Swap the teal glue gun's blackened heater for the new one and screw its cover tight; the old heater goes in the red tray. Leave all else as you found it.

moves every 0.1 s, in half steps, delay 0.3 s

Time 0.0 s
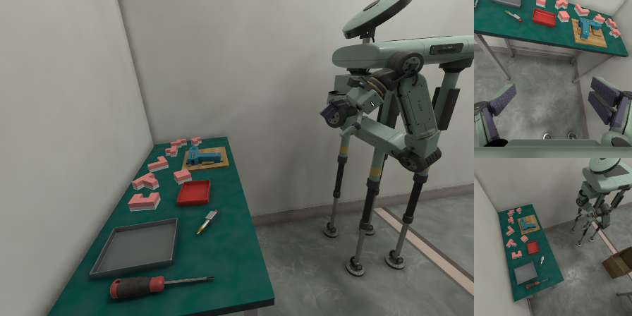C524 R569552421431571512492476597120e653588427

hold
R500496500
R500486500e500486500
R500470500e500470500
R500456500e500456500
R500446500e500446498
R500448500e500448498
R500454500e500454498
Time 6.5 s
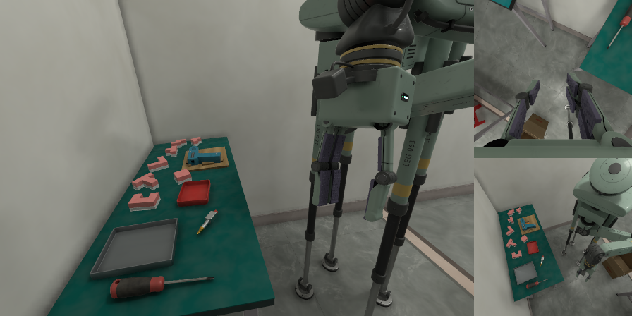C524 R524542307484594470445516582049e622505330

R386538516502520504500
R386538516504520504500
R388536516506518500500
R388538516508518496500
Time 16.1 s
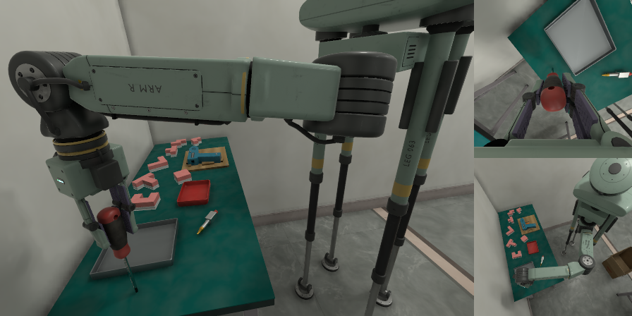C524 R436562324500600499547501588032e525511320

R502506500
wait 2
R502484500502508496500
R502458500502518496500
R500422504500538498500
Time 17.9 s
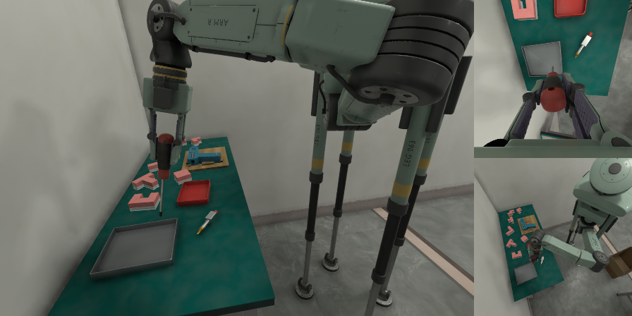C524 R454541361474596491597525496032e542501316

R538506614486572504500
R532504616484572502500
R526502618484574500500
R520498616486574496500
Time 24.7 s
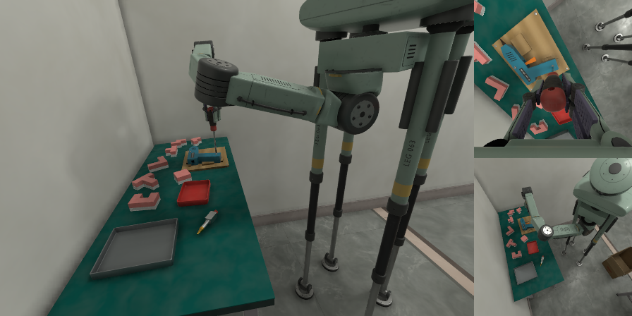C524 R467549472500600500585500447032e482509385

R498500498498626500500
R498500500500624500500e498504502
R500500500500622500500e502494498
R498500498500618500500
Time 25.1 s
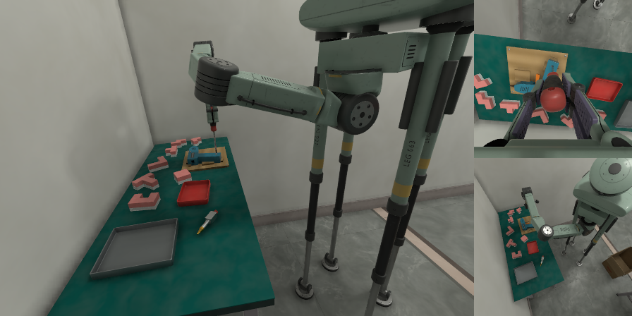C524 R466549472500600500500500400032e482509385

R500498500500574500500
R500500502500530500500
hold
hold
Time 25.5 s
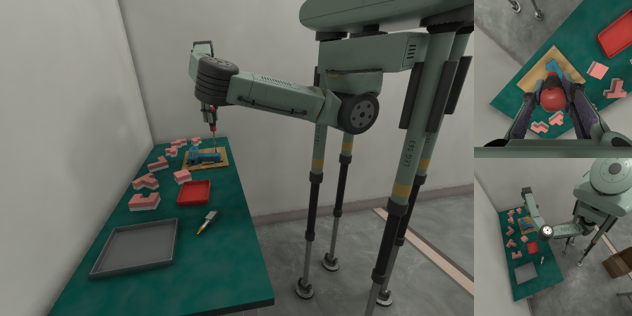C524 R466549472500600500432500427032e482509385

R500506498
R502512498500492500500
R502512498500450500500
R502506500500404500500
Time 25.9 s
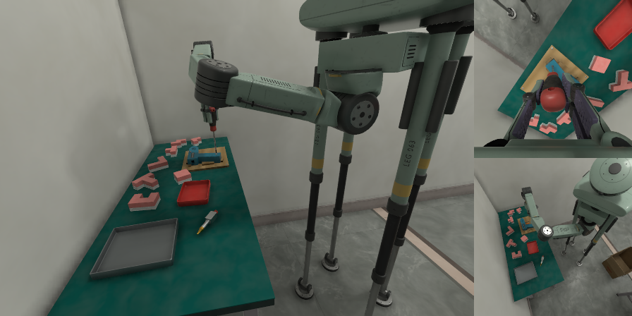C524 R466549472500600500430500429032e482509385

R500504500500380500500
R500504500498376500500
R500504500498372500500
R500504500498374500500
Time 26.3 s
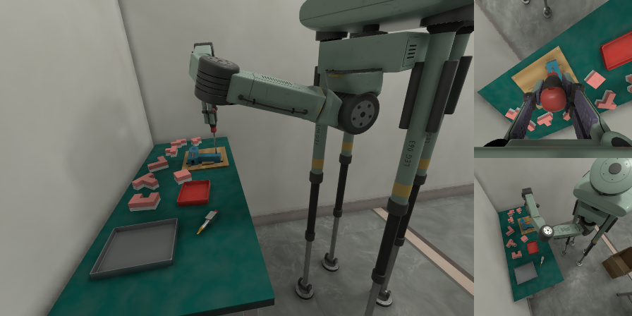C524 R467550472500600501477501403032e483507384

R500504500498372500500
R500504500498374500500e504488502
R500504500498372500500
R498504500498374500500e498506504
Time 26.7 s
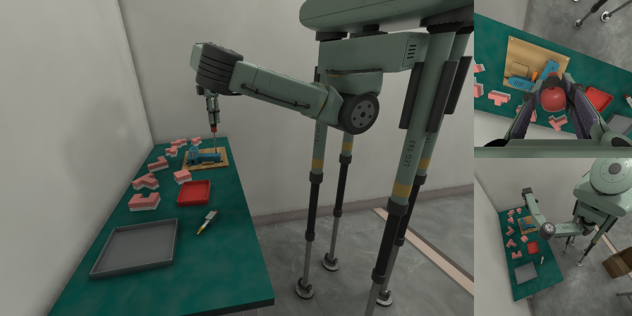C524 R467550472500600501562501421032e486500384

R498504500498374500500
R498504500500372498500e496508502
R500504500500374500500e498502498
R500504500500374500500e494514500
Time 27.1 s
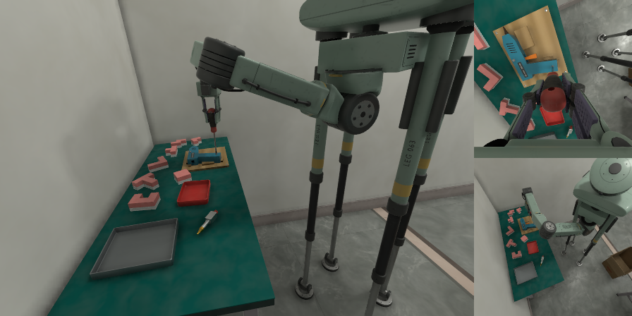C524 R467550472500600500599500489032e486499384

R498504500500372500500
R498504498500374500500e500502500
R498504498500374500500e498504500
R498504498500374500500e500500500
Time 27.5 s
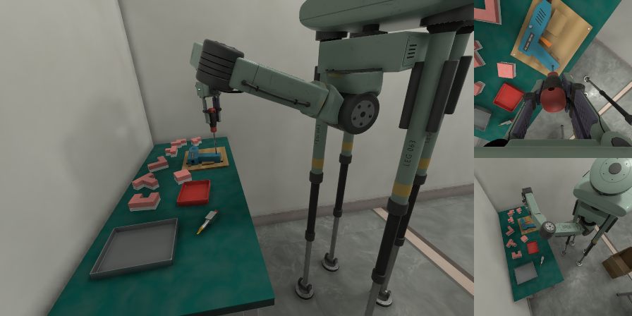C524 R467550472500600500571500571032e485500384

R498504498498372500500e500502500
R498504498498374500500
R498504498498372500500e498504500
R500504496498382500500
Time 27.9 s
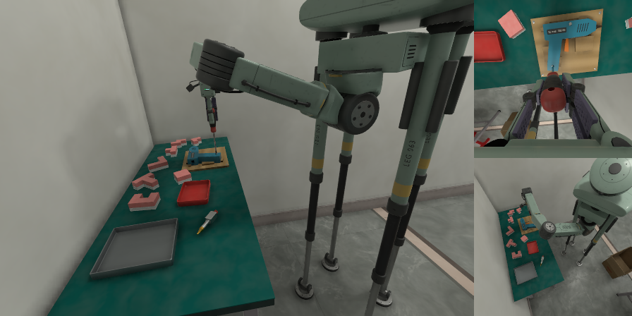C524 R466550472500600501489499599032e486500384

R500496498498424500500e502494502
R500490498498478500500
R500490500498544500500
R500494502498594500500
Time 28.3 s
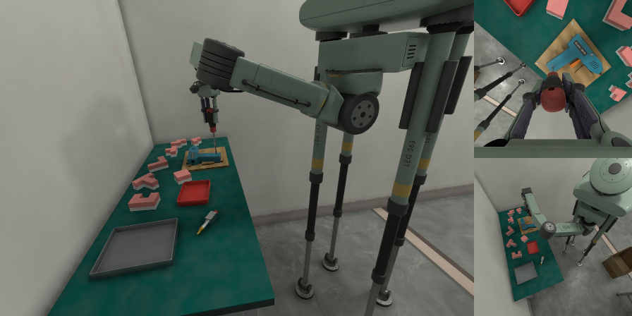C524 R466550472500600501418499557032e486500384

R500498502500620500500
R500500502500626500500
R502500502500626500500
R502500500500628500500
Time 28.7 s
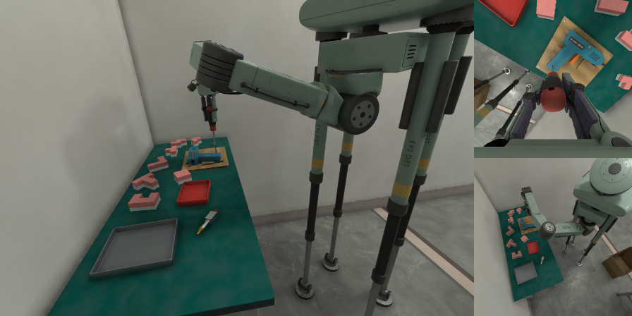C524 R466549472500600500446500584032e485501384

R502500500500626500500
R502500500500626500500e496512502
R502500502500624500500e502494500
R500500500500624500500
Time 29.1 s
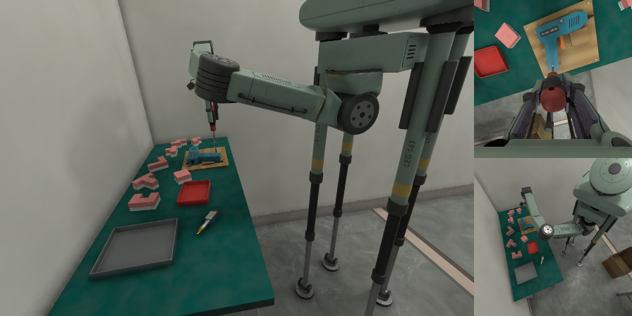C524 R466549472500600500543500590032e482508385

R500500498500626500500e500500498
R502500498500626500500e500498498
R502498498500626500500
R502500500500626500500e502496498
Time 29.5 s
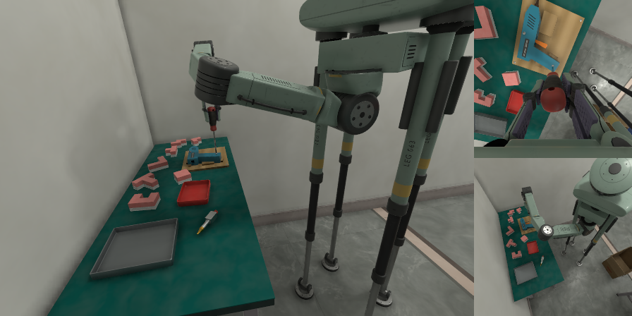C524 R467549472500600500594500534032e482508386

R500500500500626500500
R498498498500624500500e498506500
R500500500500624500500e502494498
R498500498500626500500
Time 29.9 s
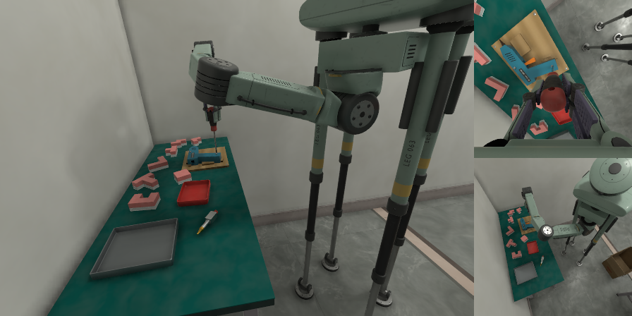C524 R467549472500600500585500447032e482509385

R500500498500626500500e498506502
R500500500500628500500e502494500
R498500500498624500500
R498498500500614500500
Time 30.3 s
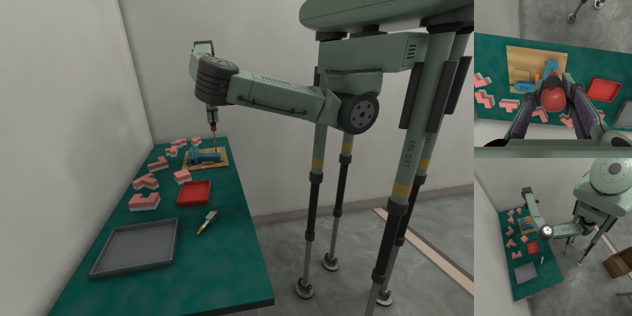C524 R467549472500600500512500401032e482508385

R500500500500576500500
R500500498500532500500
hold
R500500500500500500500
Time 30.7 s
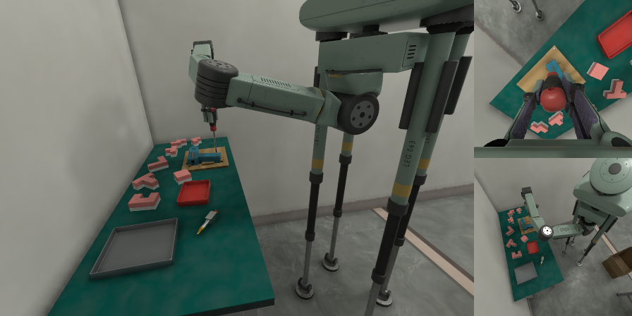C524 R466549472500600500434500425032e482510385

hold
R500506502
R500512502500492500500
R500510502500450500500
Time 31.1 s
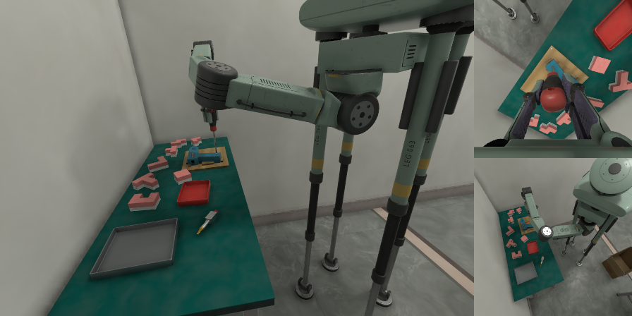C524 R467549471500600500430500429032e482511385

R500510502500404500500
R500510502500378500500
R500510500502374500500
R500510500502376500500
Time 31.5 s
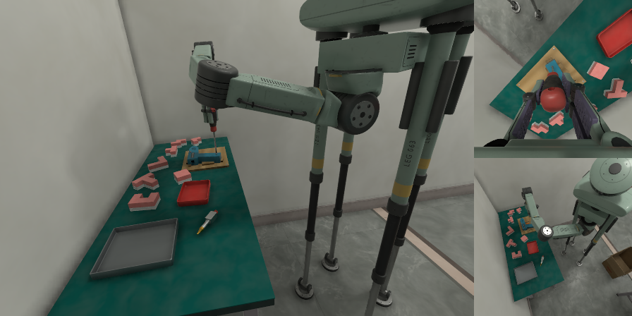C524 R467549472500600499457499410032e482509386

R500510500500372500500
R500510502500374500500
R498510502500374500500e508482498
R498510500500374500500e502494500
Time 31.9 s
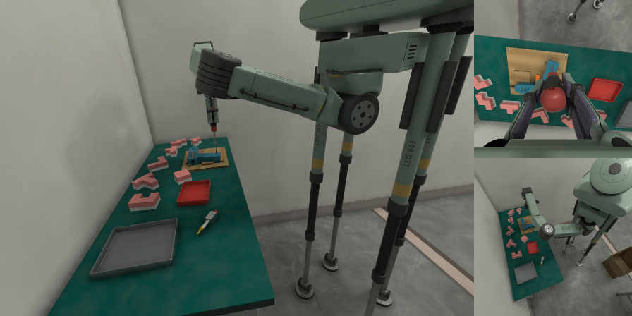C524 R467549472500600500533500406032e484505384

R498510500500372500500e500498500
R498510500498374500500e498504500
R498510500498374500500e502496502
R498510498498374500500e498506500
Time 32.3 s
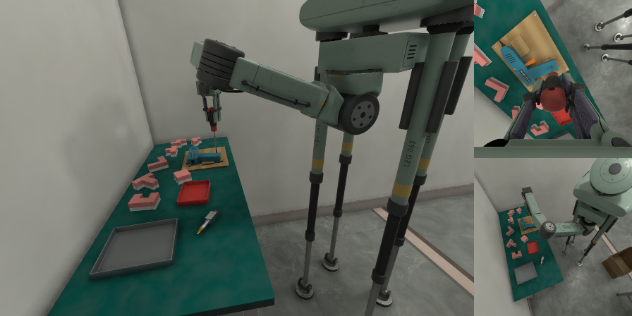C524 R467549472500600501594500467032e486500385

R498510498498370500500
R498510498500372500500e498504500
R498510498500374498500e498504500
R498510498500374498500e498506500
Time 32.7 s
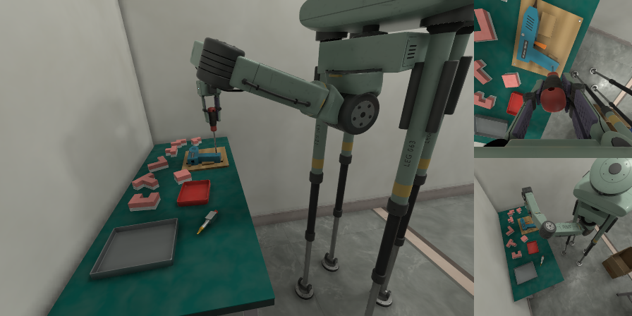C524 R467549473500600501578500563032e486499385

R498510498498372498500e498506500
R500510498498374498500e496508500
R500510498500374498500e496508500
R500510498500372498500e502496498
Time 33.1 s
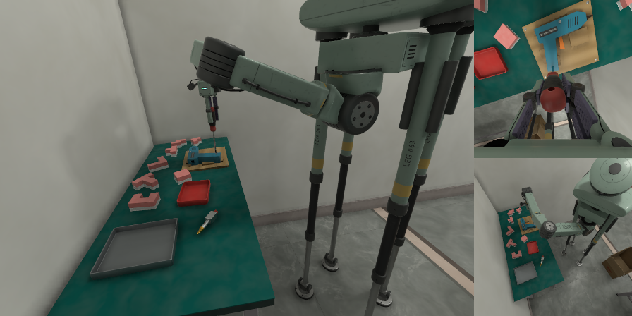C524 R466549472499600501500499600032e486499385

R500508498500382498500e498506500
R500502498500420498500e494512500
R500496498498476498500
R500496500498544500500
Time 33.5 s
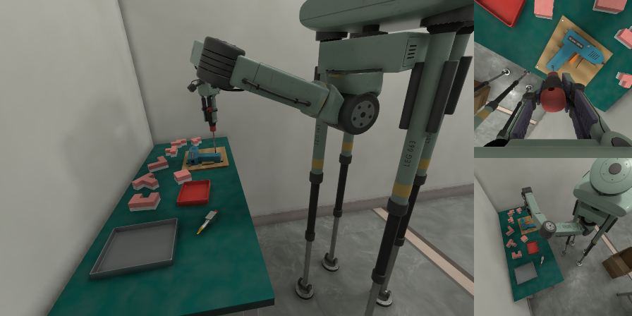C524 R466549472499600500423499564032e486499384

R502496502500594500500
R502498502500620500500
R500500502500626500500
R500500500500624500500
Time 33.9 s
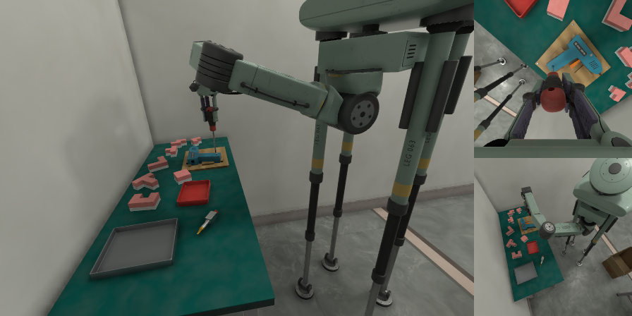C524 R466549472500600500437500577032e484502385

R502500500500624500500
R502500500500626500500
R502500502500624500500e502496500
R500500500500624500500
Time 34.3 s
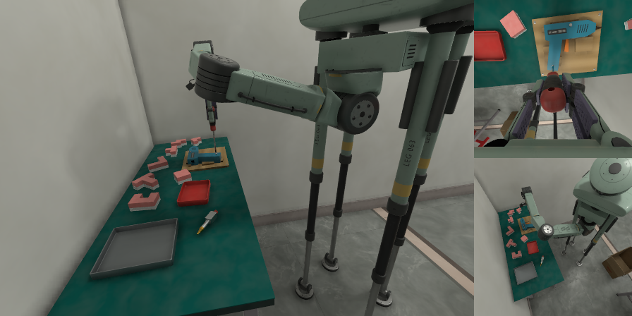C524 R466549472500600500511500599032e483507386

R500498498500626500500e500500500
R502500500500626500500e502494498
R500500500500626500500
R502500498500626500500e500500500
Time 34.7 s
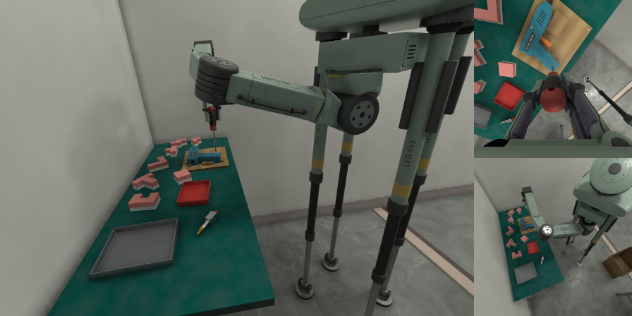C524 R467549472500600500590500544032e482509386

R500500498500626500500e500500498
R500500498500624500500
R500500500500624500500e502494498
R500500500500624500500
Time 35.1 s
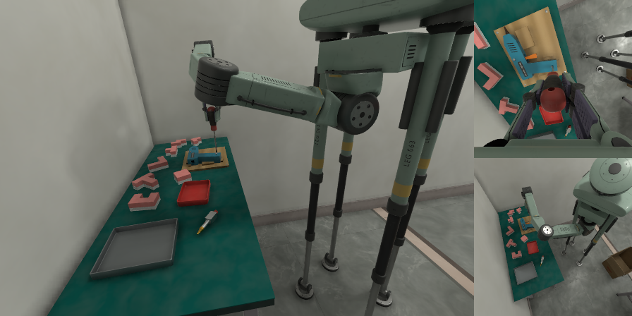C524 R467549472500600500595500467032e482509386

R500498498500626500500e498506502
R500500498500624500500e502496498
R498500498500624500500
R498498500500624500500e500498502
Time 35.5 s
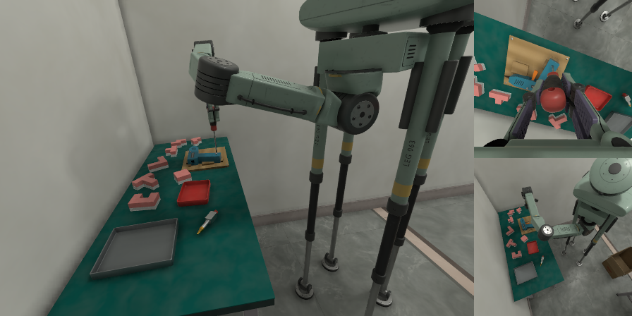C524 R467549472500600500534500406032e482508385

R500500500500618500500e502492500
R500500500498574500500
R500500500500530500500
hold
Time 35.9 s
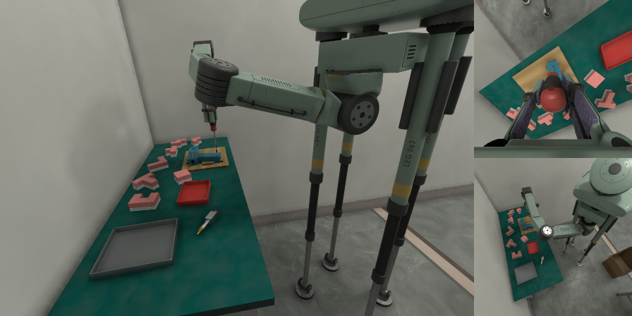C524 R466549472500600500448500415032e482509385

hold
R500498502
R498500504
R498506504
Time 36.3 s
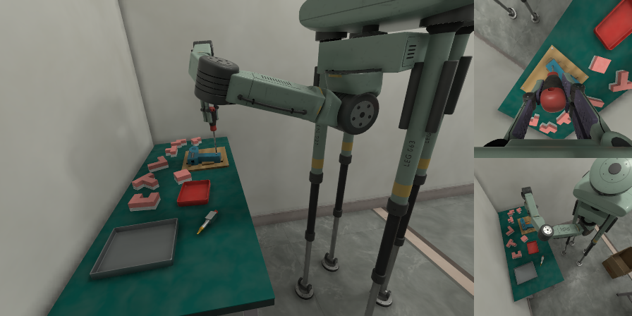C524 R466549472500600500430500429032e483508385

R498512502500492500500
R500510500500452500500
R502506500500406500500
R502506500500378500500
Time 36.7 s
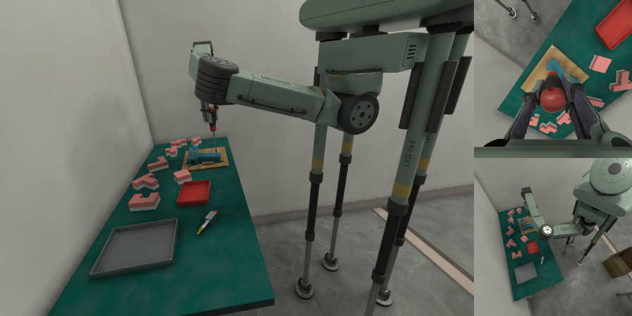C524 R466549472500600500430500428032e482508386

R502504502500376500500
R500504502500374500500
R500504502500372500500e508480500
R500504502502374500500e504492498
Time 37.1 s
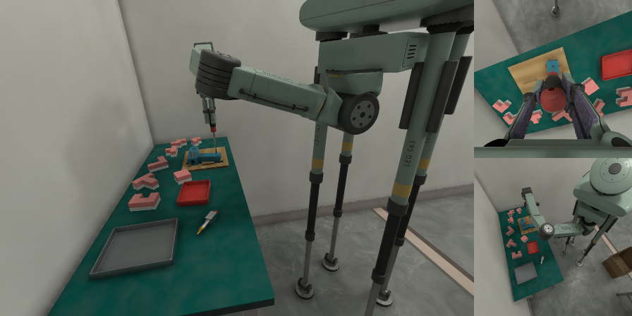C524 R466550472500600500500500400032e484503385

R500504502502374500500e502496498
R500504502502372500500e498504498
R500504504502374500500
R500504504502374500500e498506498
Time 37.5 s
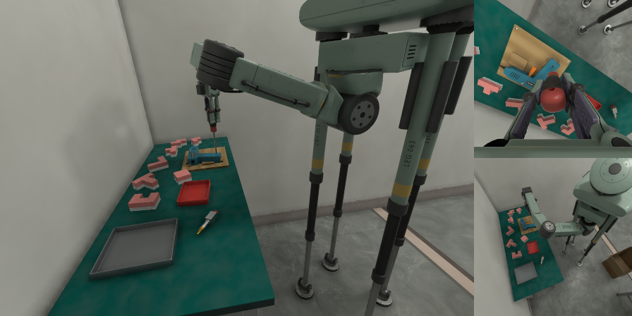C524 R466550473500600499571500430032e485500385

R498504502502376502500
R498504502502372502500e496510496
R498504500502372502500e498506498
R498504500500372502500e498506498
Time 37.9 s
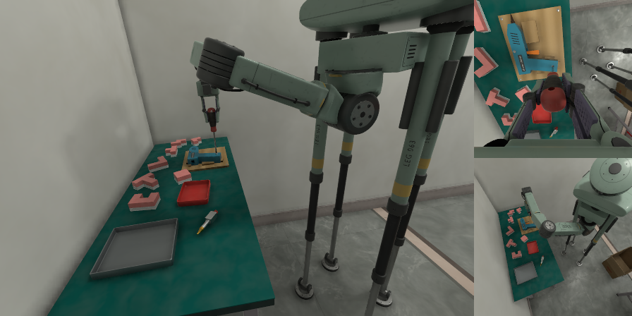C524 R467550473500600499599500511032e486499386

R498504500500374500500e500502498
R498504500500372500500e502496498
R498504500500376500500e498506498
R500504500502374500500
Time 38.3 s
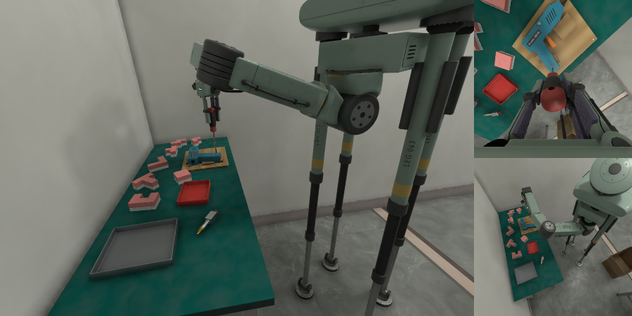C524 R466550473500600500553500585032e485500386

R500504500502372500500e498506496
R500504500502374500500e500502496
R500504500502380500500
R500496500502422500500
